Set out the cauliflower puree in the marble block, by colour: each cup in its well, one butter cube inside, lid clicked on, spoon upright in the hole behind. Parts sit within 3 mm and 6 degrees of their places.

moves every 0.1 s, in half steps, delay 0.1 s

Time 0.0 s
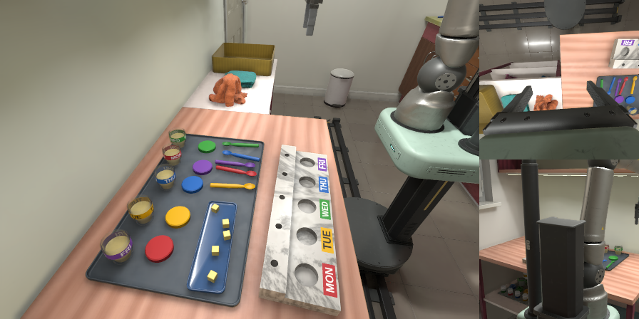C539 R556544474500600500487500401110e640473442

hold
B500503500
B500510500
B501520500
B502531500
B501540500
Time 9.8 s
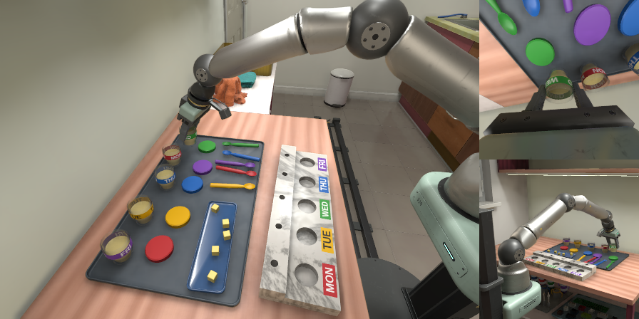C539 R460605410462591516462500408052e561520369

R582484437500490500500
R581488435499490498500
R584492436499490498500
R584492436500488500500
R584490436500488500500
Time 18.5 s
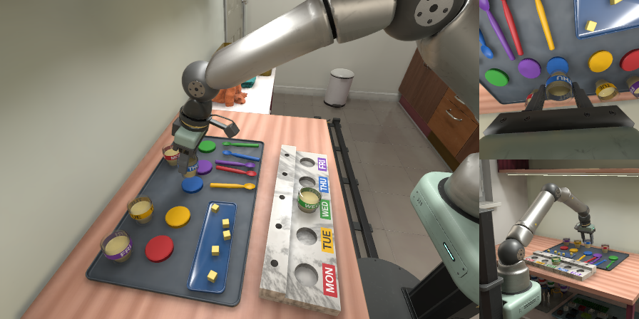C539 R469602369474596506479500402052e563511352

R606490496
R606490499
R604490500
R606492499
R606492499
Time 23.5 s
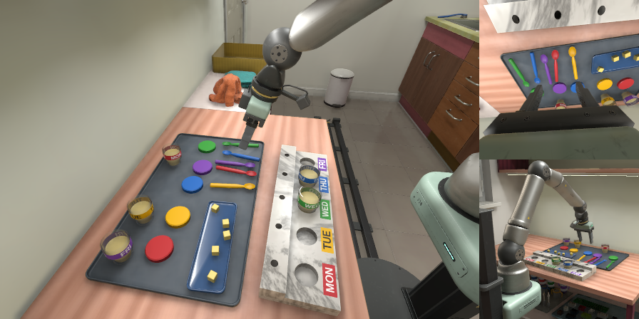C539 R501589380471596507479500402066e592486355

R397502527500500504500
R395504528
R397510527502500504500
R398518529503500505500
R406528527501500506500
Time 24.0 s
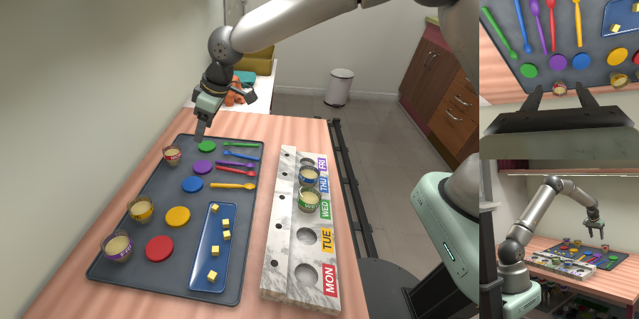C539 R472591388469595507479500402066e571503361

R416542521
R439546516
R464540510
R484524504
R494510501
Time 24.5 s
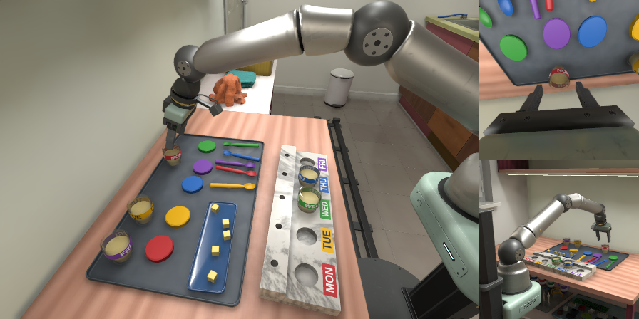C539 R453601393467594507479500402066e557525365

hold
hold
hold
hold
R495512503
R490526503
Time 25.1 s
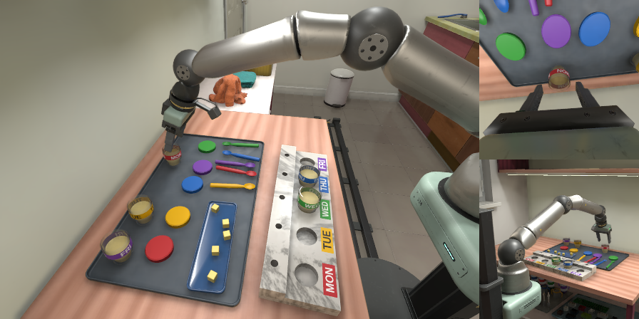C539 R452603393467594507479500402066e556527365

R488536502
R488538502
R488534504
R490526503
R494516501
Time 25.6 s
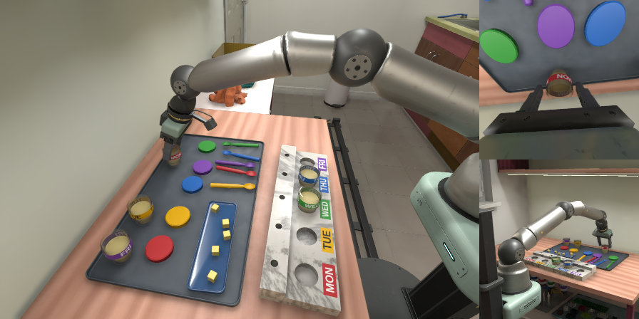C539 R449612394467594507479500402066e553535366

R496510500
hold
hold
R500500500500500500482
hold
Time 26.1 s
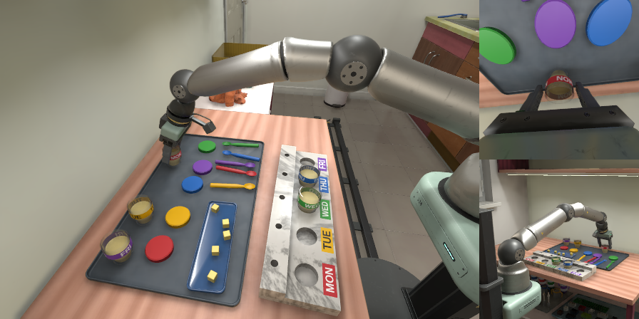C539 R448614394467594507479500402066e552537366

hold
hold
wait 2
R502482499
R506464495
R522456477
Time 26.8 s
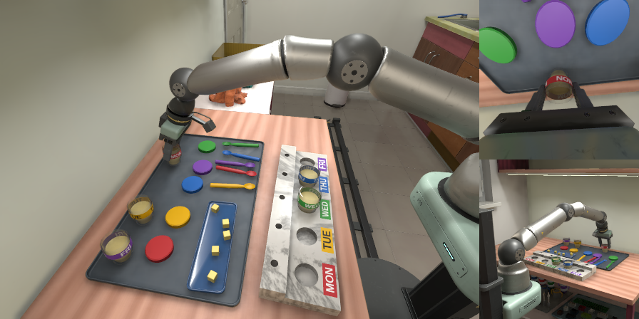C539 R448610394467594507479500402052e553535366

R538458457500498500500
R556464439500494500500
R568474428500490500500
R573484423500486500500
R572490422499484498500
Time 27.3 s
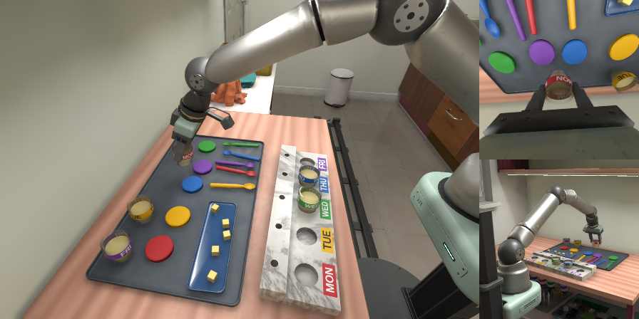C539 R462602379465594506484500401052e562514359

R572492422499486498500
R572492422500486500500
R574492422500484500500
R573492423501484497500
R572492422501486497500
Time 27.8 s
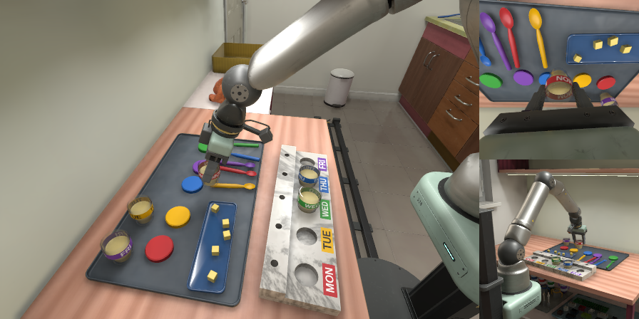C539 R482600358465594500499500400052e576496351

R572492422500486500500
R573492423500484500500
R572492422499484498500
R572492422499486498500
R573492423500486500500
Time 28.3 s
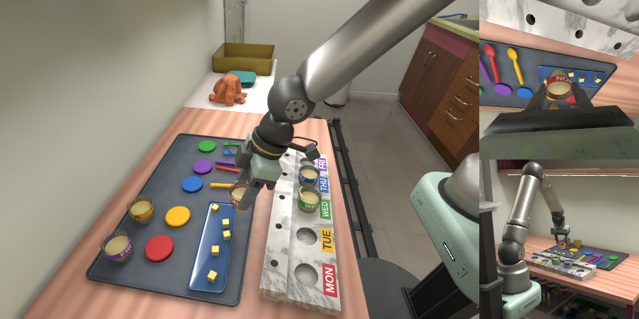C539 R504598334466594495515500401052e593484342

R573492423500484500500
R572492422499486498500
R572498422499486498500
R570504422500488500500
R560516434500492500500
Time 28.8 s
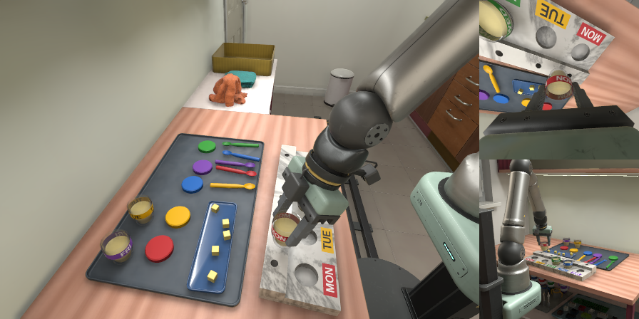C539 R522597314467594491527500404052e603479337

R548526450500494500500
R528532472
R511530487
R503518496
R500506500
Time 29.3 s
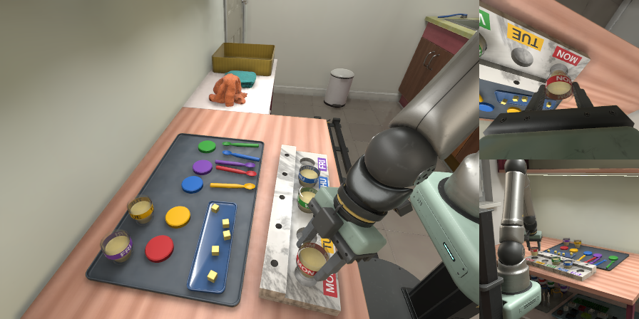C539 R531605305467594490530500405052e605479331

hold
hold
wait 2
R499506498
R499512498
R499518498
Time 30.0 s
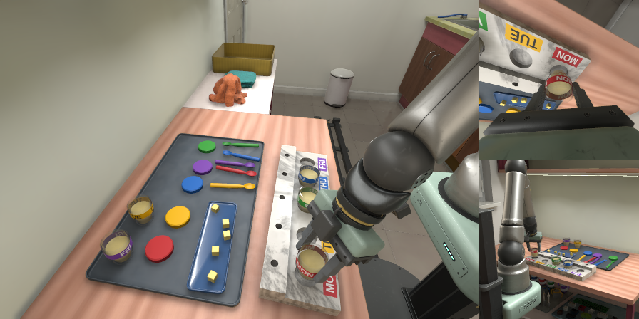C539 R531606304467594490530500405052e604480331

R500518500
R500516500
R500514500
R500510500
R500506500
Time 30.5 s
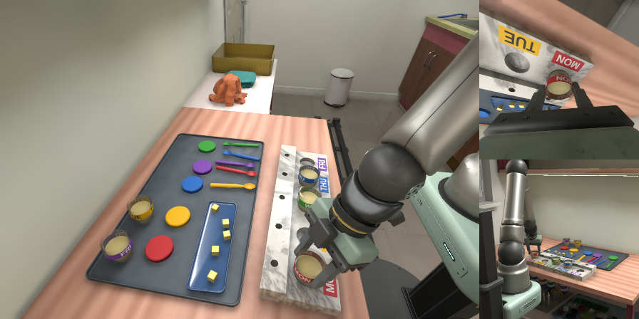C539 R531611304467594490530500405052e600482329

hold
hold
R500500500500500500514
hold
hold
hold
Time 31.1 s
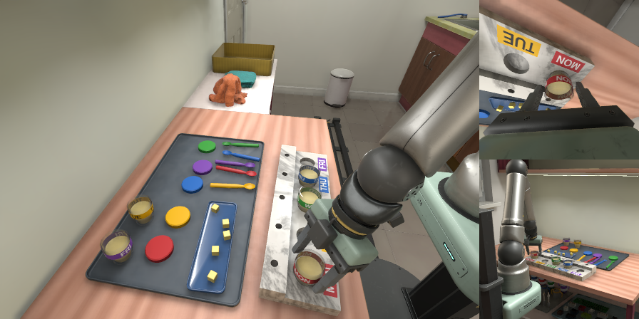C539 R531611304467594490530500405066e600482329

R501498502
R501480502
R500460500
R494438501
R483424507499502498500
R465426519
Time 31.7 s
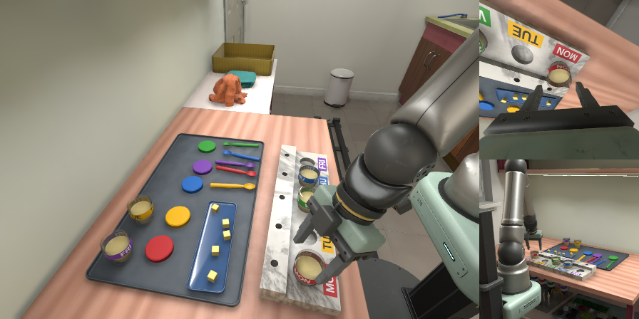C539 R529598305467594490529500404066e608478333

R442436526500504500500
R421454535500506500500
R409470541500506500500
R402484545500506500500
R400492546501506502500
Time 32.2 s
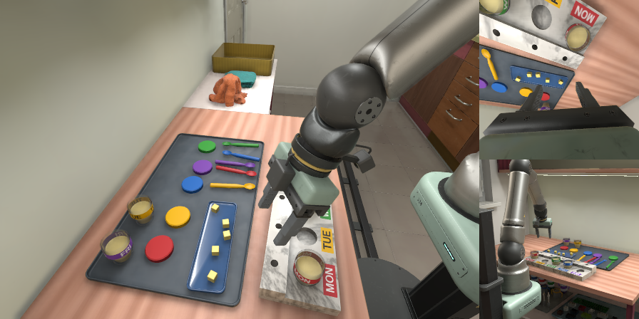C539 R510587314467594491525500403066e604479337

R400500546501506502500
R402506545500506500500
R402510545500506500500
R402512545501506502500
R400516546501506502500
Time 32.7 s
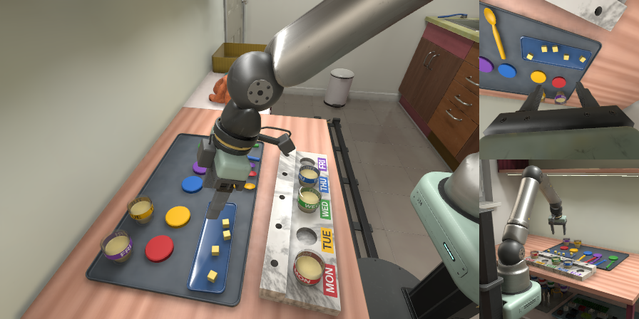C539 R483588326467594493520500402066e584490340

R402518545499508503500
R403522544498508501500
R404528541500506500500
R410538536501504502500
R424540527
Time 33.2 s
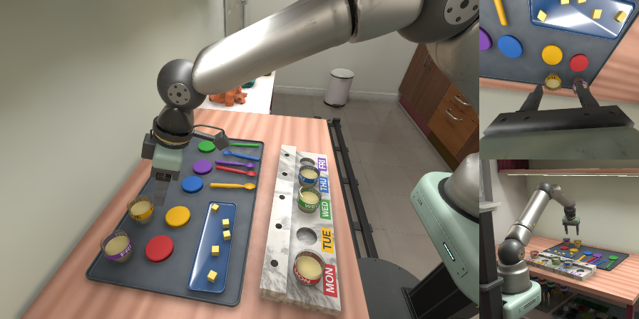C539 R454596339467594495513500401066e560515344

R448538516
R471534506
R488518499
hold
hold
